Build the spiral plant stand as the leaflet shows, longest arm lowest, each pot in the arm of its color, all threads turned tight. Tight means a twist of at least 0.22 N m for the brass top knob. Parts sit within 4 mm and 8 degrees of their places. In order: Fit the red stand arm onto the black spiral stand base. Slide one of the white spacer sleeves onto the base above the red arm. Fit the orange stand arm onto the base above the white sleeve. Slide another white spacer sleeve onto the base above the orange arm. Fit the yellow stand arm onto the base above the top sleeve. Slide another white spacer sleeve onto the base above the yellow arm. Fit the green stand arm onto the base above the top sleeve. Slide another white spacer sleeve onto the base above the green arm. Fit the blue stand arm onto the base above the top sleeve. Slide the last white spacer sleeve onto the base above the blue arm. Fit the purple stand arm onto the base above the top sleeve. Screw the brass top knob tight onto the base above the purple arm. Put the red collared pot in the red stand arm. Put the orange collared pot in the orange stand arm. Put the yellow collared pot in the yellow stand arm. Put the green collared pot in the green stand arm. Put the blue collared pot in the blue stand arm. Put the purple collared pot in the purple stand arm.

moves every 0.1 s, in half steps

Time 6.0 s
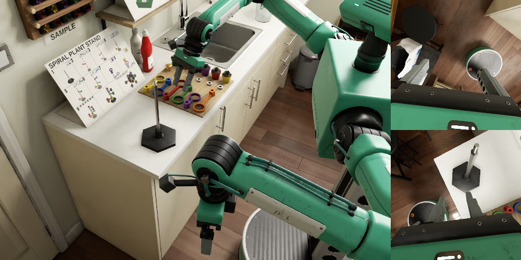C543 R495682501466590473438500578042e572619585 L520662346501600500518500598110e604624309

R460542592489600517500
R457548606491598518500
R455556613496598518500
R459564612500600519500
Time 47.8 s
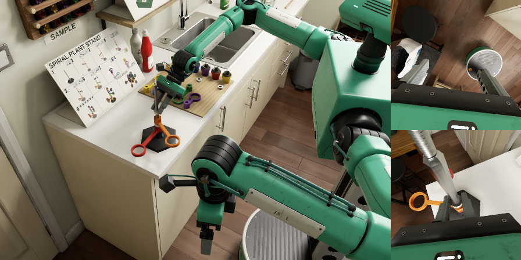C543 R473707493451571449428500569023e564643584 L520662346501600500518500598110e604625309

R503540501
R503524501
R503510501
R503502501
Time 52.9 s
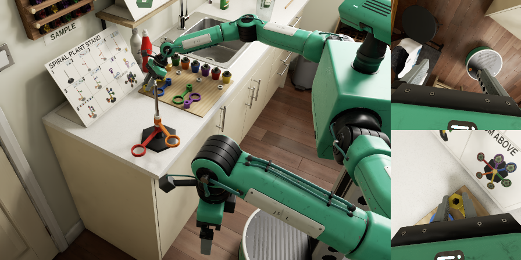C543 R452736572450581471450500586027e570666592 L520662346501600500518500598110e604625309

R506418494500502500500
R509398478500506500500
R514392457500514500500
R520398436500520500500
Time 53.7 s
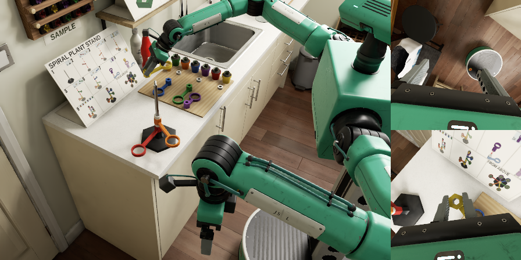C543 R458699548443581484472500596027e573634593 L520663346501600500518500598110e604625309

R528416410499530498500
R525412415499528498500
R525408419500526500500
R526406423500526500500
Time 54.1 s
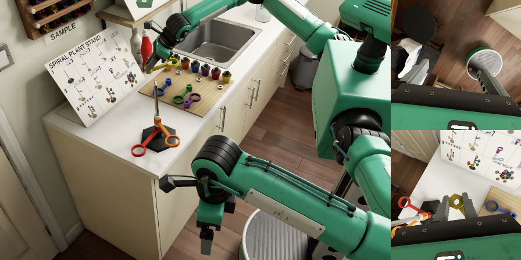C543 R462680530441581496493500600027e571618582 L520663346501600500518500598110e604625309

R528406422498528501500
R528414416498532501500e490432419
R530428411500538500500
R531452408502544499500
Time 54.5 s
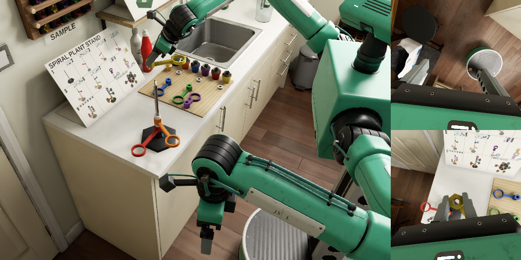C543 R467663512442581510517500599027e570603566 L520662346501600500518500598110e604625309

R530482411500548500500
R525506427500544500500
R518514454500532500500
R512512479500520500500
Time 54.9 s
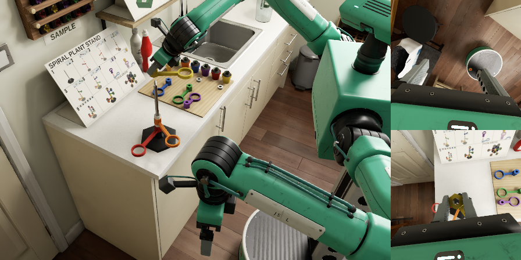C543 R472662495448581527545499589027e565598546 L520663345501600500518500598110e604625309

R508504497498508501500
R505500502
hold
hold
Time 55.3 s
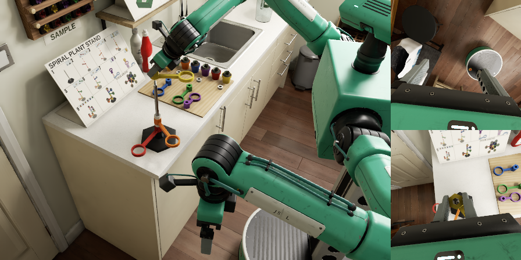C543 R472663495448581528548500588027e565599545 L520662346501600500518500598110e604625309

R502504499
R503512501
R503516503
R503518503
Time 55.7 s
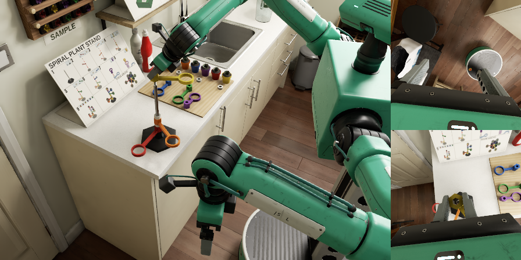C543 R472665495448581528548500588027e564599545 L520663346501600500518500598110e604625309

R503526503
R505538502e488514491
R504552501e486518490
R503562501e481526490
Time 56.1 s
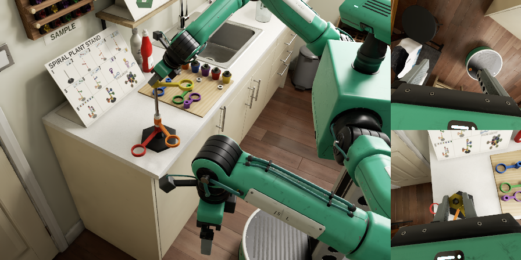C543 R473673495448581529548500588027e563602544 L520662346501600500518500598110e604625309

R502580499e476536492
R502592499e471542491
R502596499e470544487
R502592499
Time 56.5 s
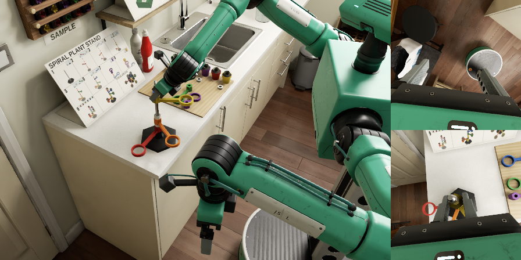C543 R472692495448581529548500588027e558609543 L520662346501600500518500598110e604625309

R502576499e474554499
R502558499e476556511
R502538499e484542508
R502520499
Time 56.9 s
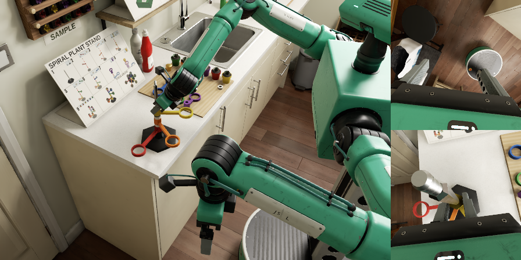C543 R472705495448581529548500588027e553618544 L520662346501600500518500598110e604625309

R502508499
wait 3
R501498502500500500500
hold
hold
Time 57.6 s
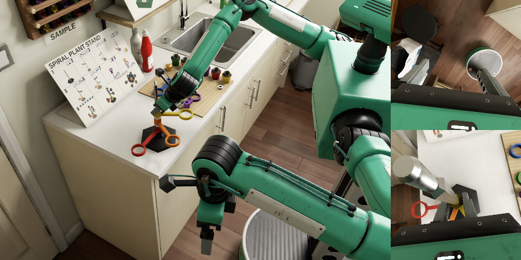C543 R472707495448581529548500588027e553619544 L520662346501600500518500598110e604625309

hold
R503498501500500500516
hold
hold
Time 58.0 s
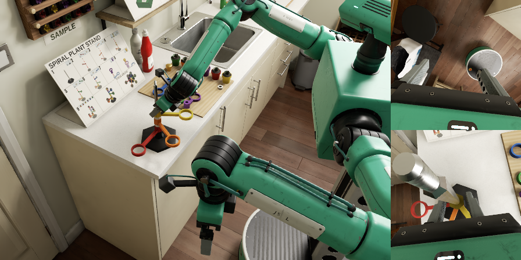C543 R472707495449581529548499588043e553619544 L520663346501600500518500598110e604625309

hold
R506492500
R515484495498500501500
R530468487
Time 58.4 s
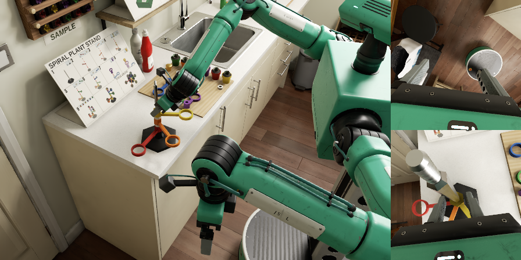C543 R474705494448581528548500588043e553618544 L520662346501600500518500598110e604625309

R550448485
R564438490500502500500
R570446513500506500500
R565466545501510502500e531460534
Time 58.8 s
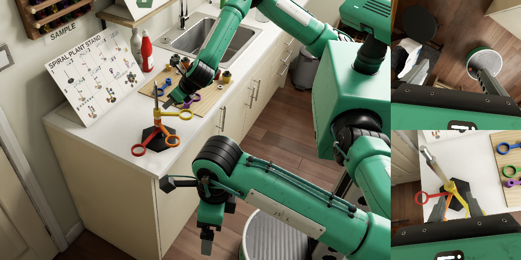C543 R487694494449580530551500586043e559609547 L520662346501600500518500598110e604625309

R555494578501514502500e530472549
R545518605503516501500e526490561
R535536617503516501500e517524583
R527544620503516501500e512548595
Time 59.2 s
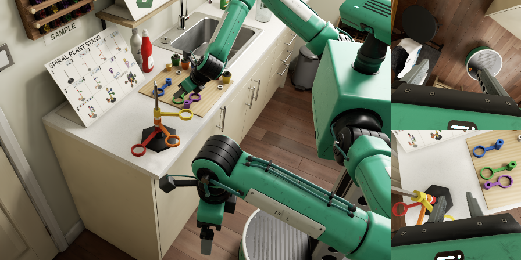C543 R495697512450579536559500581043e565607561 L520662346501600500518500598110e604625309

R524548621501518502500e514566601
R524546621503520503500e520572599
R526544622503522503500e527570594
R528540622504526505500e531572587
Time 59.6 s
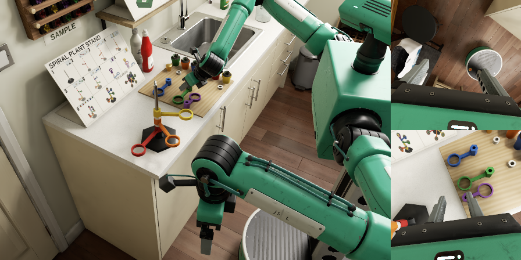C543 R500707537455578543569500572043e570621582 L520662346501600500518500598110e604625309

R533534624506534504500e532560572
R534532626506540504500e535556564
R533532624506538504500e538556559
R533536624508536504500e541550556
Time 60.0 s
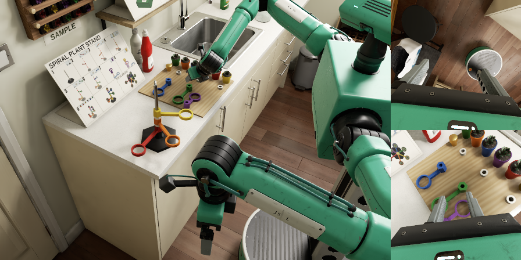C543 R508716567467574558587500549043e579633597 L520662346501600500518500598110e604625309

R531538625508532504500e545558554
R529540619505528502500
R527538612505524502500
R523532596505520502500
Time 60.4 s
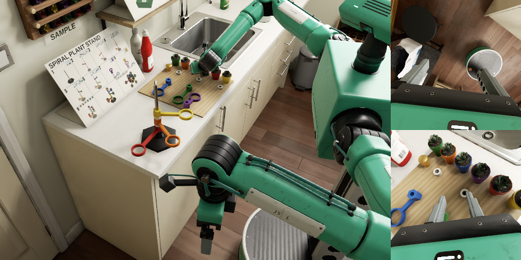C543 R514725591479571567595500531043e588643608 L520662346501600500518500598110e604625309

R516522564503514501500
R511512537
R505504515500504500500e506514506
Re501508502
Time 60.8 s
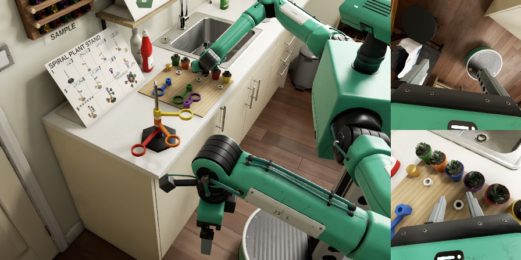C543 R516727598482571568597500525043e592646611 L520662346501600500518500598110e604625309

hold
hold
R503510501
R503524501
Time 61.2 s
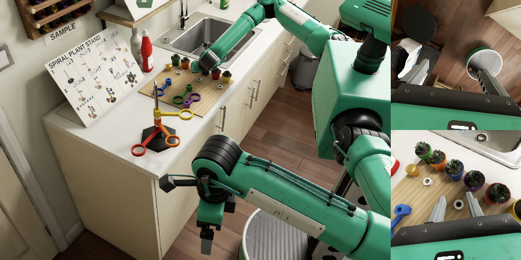C543 R516729598482571568597500525043e592647611 L520662346501600500518500598110e604625309

R503542501
R502552499
R503546501
R503532501
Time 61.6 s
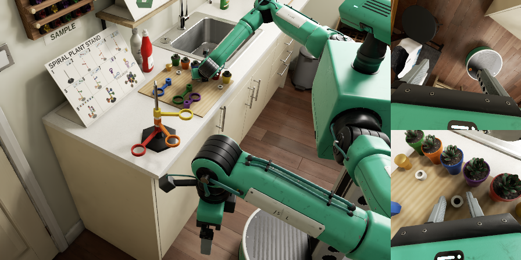C543 R516738598482571569597500525043e590652609 L520662346501600500518500598110e604625309

hold
R502502499
R502498499
hold
R503500501500498500460
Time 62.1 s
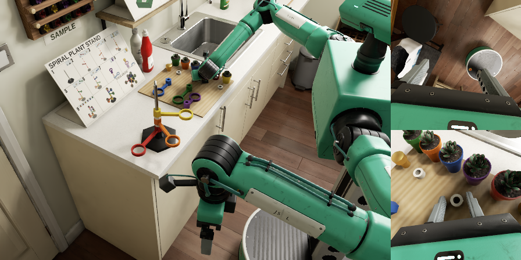C543 R516739598482571568597500525043e589653609 L520662346501600500518500598110e604625309

R503498501500498500460
R503498501500500500460
R503498501500502500475
R503496501
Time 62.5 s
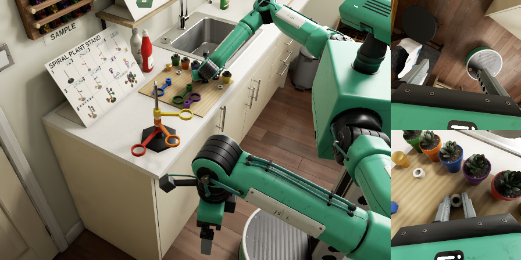C543 R516739598482571568597500525025e589653609 L520662346501600500518500598110e604625309

R501484502
R499466498500496500500e505482502
R495436487500488500500e510464503
R487412470500476500500
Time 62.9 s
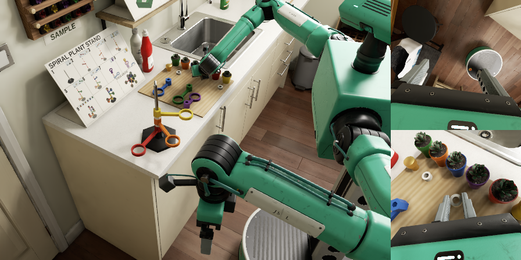C543 R515732597480571568596500529025e591649610 L520662346501600500518500598110e604625309

R473402446501456502500
R463404424501438502500
R455412410500428500500e518456502
R452418400500420500500e517456500
